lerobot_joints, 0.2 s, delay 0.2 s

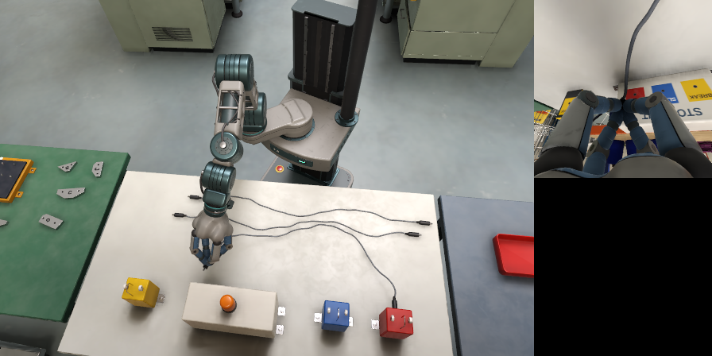R joints 38 -64 13 103 12 30 -37, 677 55 125, 57 7 -82, 48 78 40, 5, tips 0 -16 154, 14 0 154, 0 8 157, -8 0 157. Torso joints 532. Base. Camera 849 421 1100, -42 -31 -85, -50 86 -7
{"j1.pos": 38.5, "j2.pos": -63.5, "j3.pos": 13.1, "j4.pos": 102.7, "j5.pos": 12.0, "j6.pos": 30.0, "j7.pos": -36.7, "grip.pos": 3, "thumb_x.pos": 0.0, "thumb_y.pos": -16.1, "thumb_z.pos": 153.6, "index_x.pos": 13.6, "index_y.pos": 0.0, "index_z.pos": 154.2, "middle_x.pos": 0.0, "middle_y.pos": 8.0, "middle_z.pos": 156.7, "ring_x.pos": -7.9, "ring_y.pos": 0.0, "ring_z.pos": 156.7, "t1.pos": 532.3, "forward.pos": 0.0, "left.pos": 0.0, "turn_left.pos": 0.0}

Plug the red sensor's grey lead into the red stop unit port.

{"j1.pos": 40.1, "j2.pos": -60.2, "j3.pos": 16.1, "j4.pos": 98.8, "j5.pos": 0.5, "j6.pos": 30.4, "j7.pos": -44.4, "grip.pos": 0, "thumb_x.pos": 0.0, "thumb_y.pos": 6.9, "thumb_z.pos": 138.7, "index_x.pos": -21.9, "index_y.pos": 0.0, "index_z.pos": 124.8, "middle_x.pos": 0.0, "middle_y.pos": -32.9, "middle_z.pos": 119.2, "ring_x.pos": 33.0, "ring_y.pos": 0.0, "ring_z.pos": 119.2, "t1.pos": 532.3, "forward.pos": -0.1, "left.pos": 0.0, "turn_left.pos": 0.0}
